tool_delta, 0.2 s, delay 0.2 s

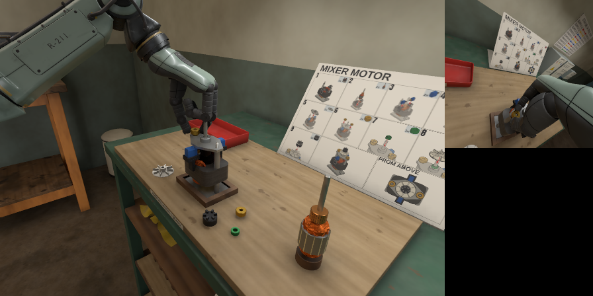R -56 193 508, 0 100 0, 100 0 -5, 6, tips 20 37 149, 21 74 151, 8 52 90, -13 49 79. Camera 350, 1 43 90, 100 -2 0

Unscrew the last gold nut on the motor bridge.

R500501501500500460494t501516495i502484495m500500496r500500496
